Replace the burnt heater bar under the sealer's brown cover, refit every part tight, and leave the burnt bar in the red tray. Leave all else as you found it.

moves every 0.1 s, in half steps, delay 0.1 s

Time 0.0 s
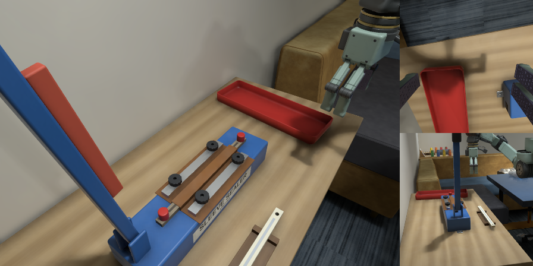C539 R576575367500600500426500433120e661538380

hold
B500503500
B501510500
B502519500
B502528500
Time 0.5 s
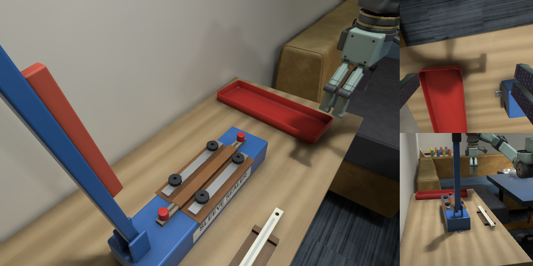C539 R574574366500600500426500433120e660538379

B502533500
B503535500
B503533500
B502529499
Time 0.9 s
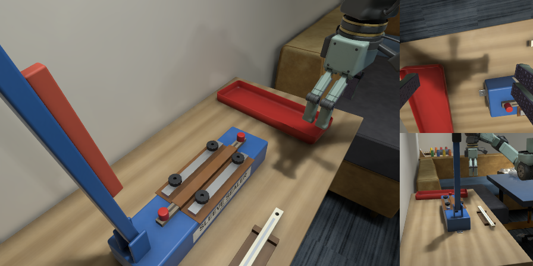C539 R562574357500600500426500433120e650538371

B501522500
B501512500
hold
hold
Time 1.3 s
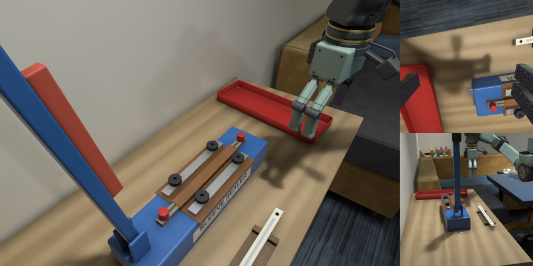C539 R556575352500600500426501433120e642538365

hold
hold
hold
hold
R488494492500512500500
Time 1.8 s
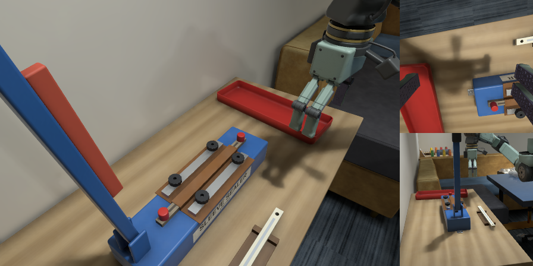C539 R556575352500600500426500433120e642538365

R473486483500524500500
R451474467500530500500
R432464456500530500500e428452504
R420458448500530500500e406464512
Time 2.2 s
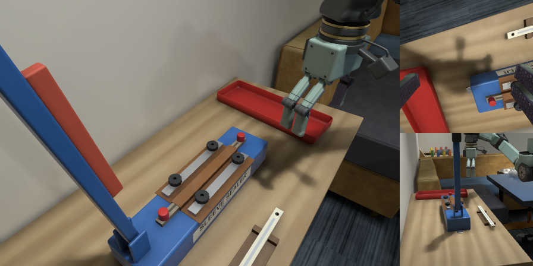C539 R551572349500600500417500444120e637532365

R419458447500530500500e396480516
R422458449500526500500e394490515
R425460452499522502500e400488507
R442472462499512502500e428488498
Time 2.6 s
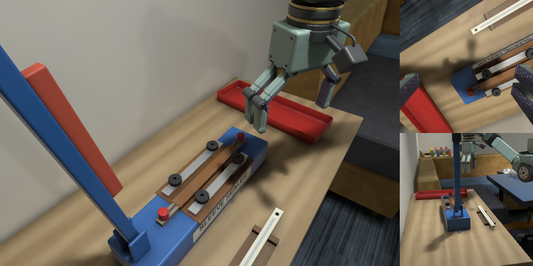C539 R534562338501600500407501463120e615526367

R464482477e452498500
R483492490e474506504
R495498497e492506503
Re500502500
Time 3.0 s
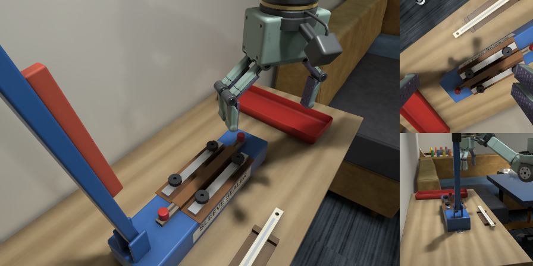C539 R525558332501600500405501468120e603525367

hold
R499502502500504500460
R497512507500514500460
R495526515500526500460
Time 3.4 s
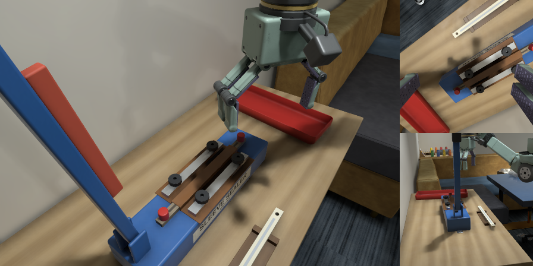C539 R525558332500600500405500469120e603525367

R491540524500532500460e505514509
R486548531500532500460e495536520
R485550533500532500460e495538520
R486550531500532500460
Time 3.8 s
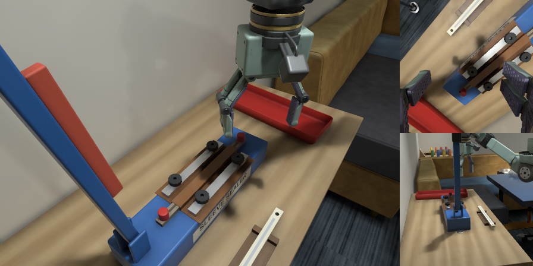C539 R523566337500600500400500490092e604528369

R488550532500532500460
R486550531502532501462
R487552527502534501500
R490554522499532502500
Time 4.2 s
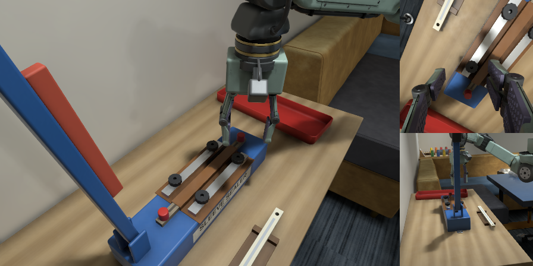C539 R520577343501600500401501514055e604532371

R494550513499532502500e503528512
R497548505502532501500e497538516
R499542502502532501500e497528512
R500534500500530500480
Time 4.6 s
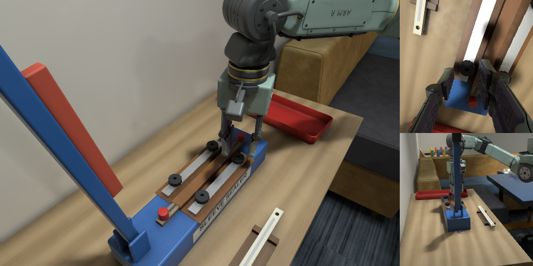C539 R518588347500600500407500538036e604538373

R500518500500518500500
R500508500
hold
hold
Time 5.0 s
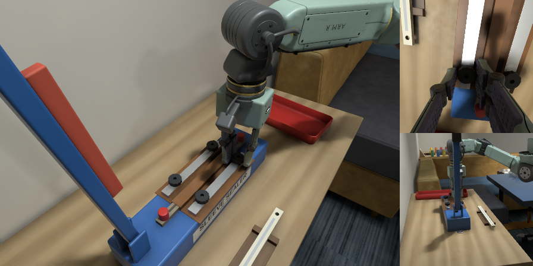C539 R518593347500600500414500551025e604539374

hold
R500500500500500500500
hold
hold
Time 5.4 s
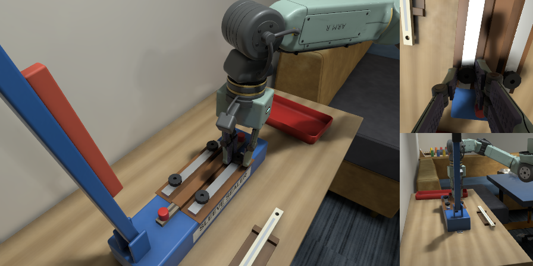C539 R518593347500600500414500551024e604539374

R500500500500458500500
R500500500500416500500
R500500500500398500500
R500500500500398500500
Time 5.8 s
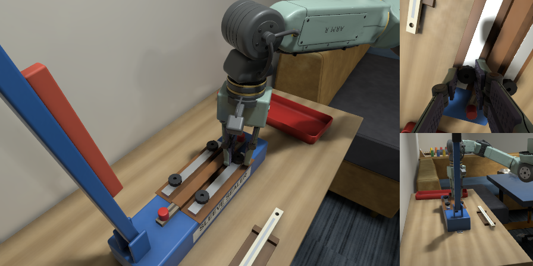C539 R518593347500600500403500523024e603543375

R502500501500398500500e495526506
R502500501500398500500e502504501
R502500501500396500500
R503500499500396500500e503496499
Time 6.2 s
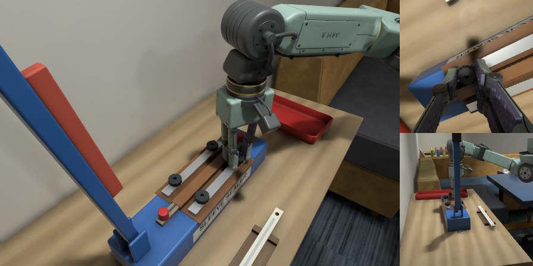C539 R518592347500600500413500450024e602548376

R503500499500398500500e503490497
R503500499500396500500
R502500501499396497500
R504500502499406497510
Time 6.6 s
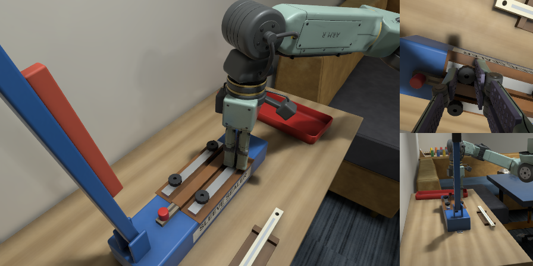C539 R518592347499600500473500404024e602549377

R504500502500442500509
R504500502500476500500
hold
hold
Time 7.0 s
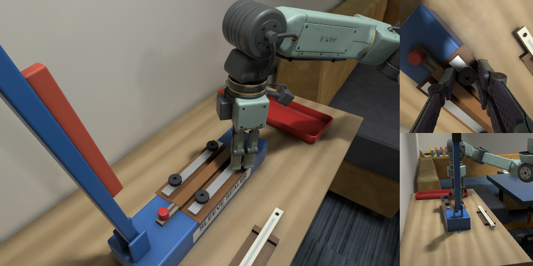C539 R519592347500600500518500402033e601553378

hold
hold
R500500500500546500500
R500500500500592500500
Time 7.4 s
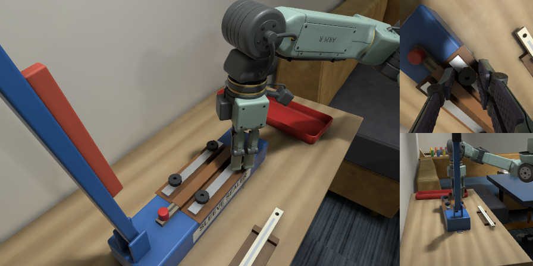C539 R518592347500600500516500401033e600553378

R500498500500612500500
R501500498500614500500e512456488
R498500499500612500500
R500500500500610500500
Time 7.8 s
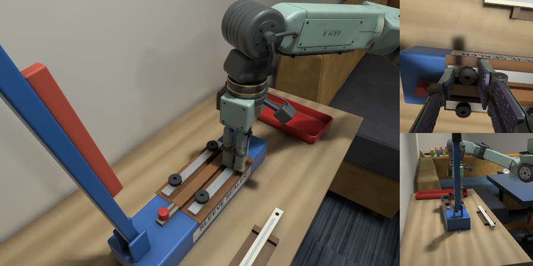C539 R519593347500600501439501421033e603546376

R500500500499614502500
R500500500499612502500e504486495
R500498500500612500500
R500500500498610499500e499504502
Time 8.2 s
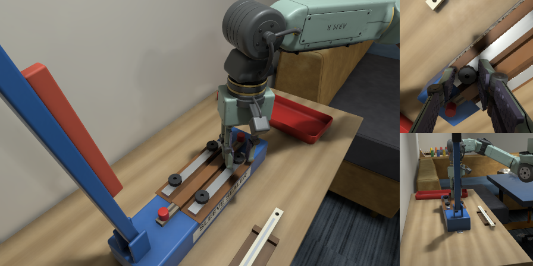C539 R518592347500600500400500492033e604539374

R500500500500612500500e500500500
R498502499500610500500e500500500
R501500498500614500500e501496498
R501500498500612500500e504502502
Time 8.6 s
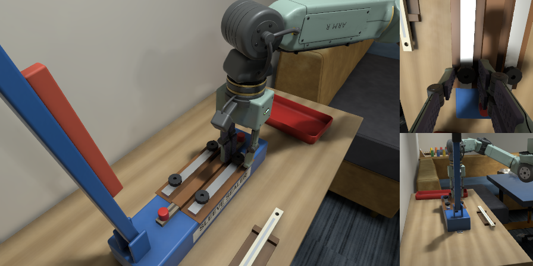C539 R518593347500600500426500567033e604538374

R500500500500614500500e502500501
R500500500500614500500e499504502
R500500500500610500500e500500500
R500500500500612500500e500502500
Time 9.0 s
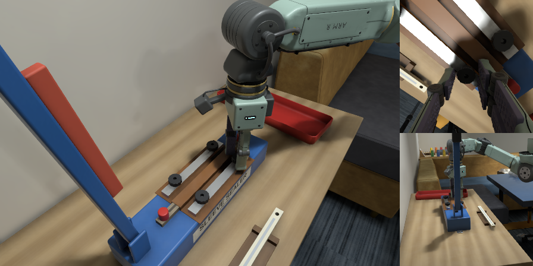C539 R518592346500600500500500600033e604538374

R500500500500612500500e501496498
R498500499500614500500e499502502
R500500500500614500500e500500500
R500500500500612500500e499504502
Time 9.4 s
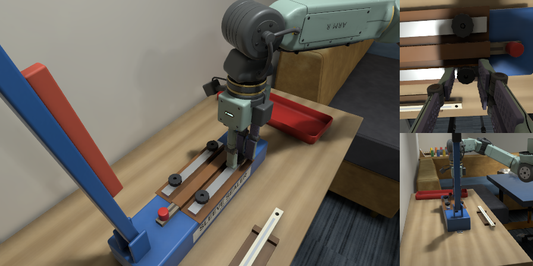C539 R518592346500600500573500568033e604538374

R500500500500614500500e500500500
R498500499500612500500e497502501
R500500500500612500500e500500500
R500500500500614500500
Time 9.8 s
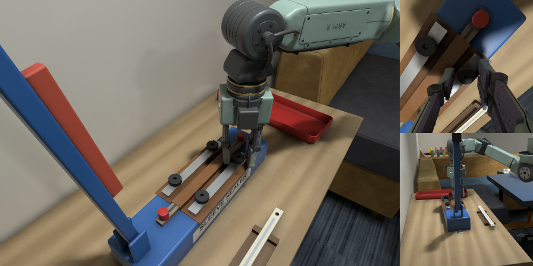C539 R518592346500600500600500492033e604539374

R500500500500612500500e502492496
R500498500500604500483e501498498
R500500500500570500500
R502500501500530500500
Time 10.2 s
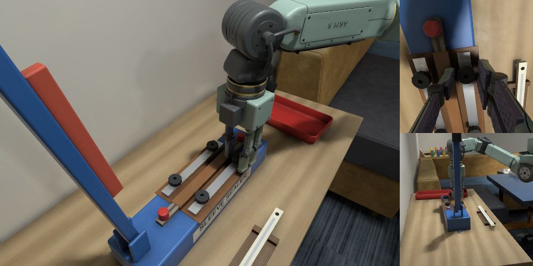C539 R518592346500600500565500424031e604537373

R500500500500508500500
hold
hold
hold
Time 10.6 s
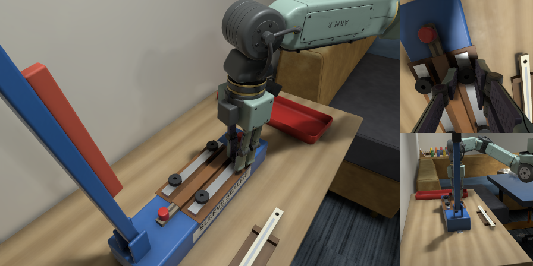C539 R518592347500600500560500420024e605536372

hold
R501500498500454500500
R501500498500408500500
R501500498500388500500e488546516
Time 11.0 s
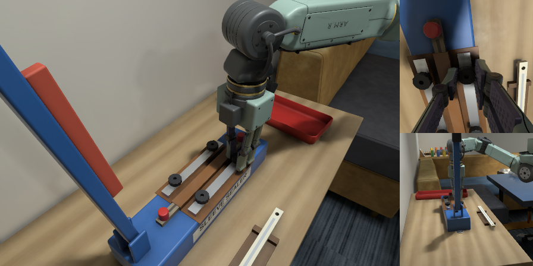C539 R518592347500600500575500434024e605537373

R501500498500384500500
R501500498500386500500
R501500498500384500500
R501500498500386500500e497510503
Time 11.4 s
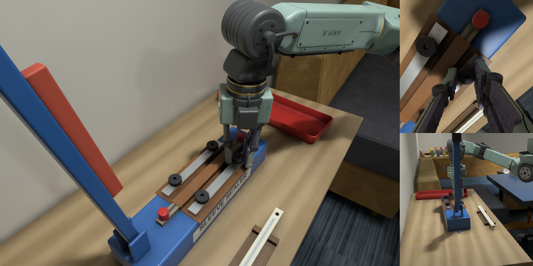C539 R518592346500600500599500511024e602546376

R501500498500384500500
R502500501500386500500e501496498
R502500501500386500500
R502500501500386500500e503496499
